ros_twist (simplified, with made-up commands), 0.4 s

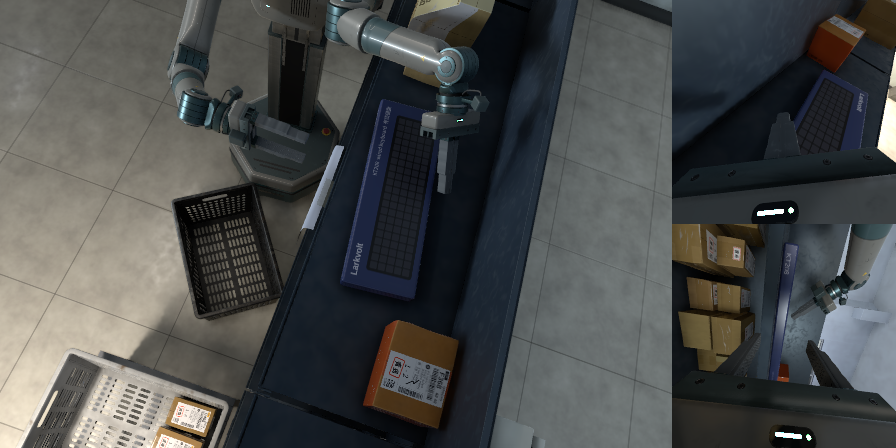R 768 187 1586, 11 99 0, 0 0 100, 85. L 795 520 1632, 71 24 -67, 56 -77 31, 0. Camera 1324 258 2612, -36 4 -93, -22 97 13

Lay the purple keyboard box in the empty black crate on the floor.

right_twist: {linear: {x: 0.000, y: 0.000, z: 0.000}, angular: {x: 0.00, y: 0.00, z: 0.00}}
right_gripper: {position: 0.085}
left_twist: {linear: {x: 0.049, y: 0.019, z: -0.057}, angular: {x: 0.02, y: 0.00, z: -0.36}}
left_gripper: {position: 0.000}
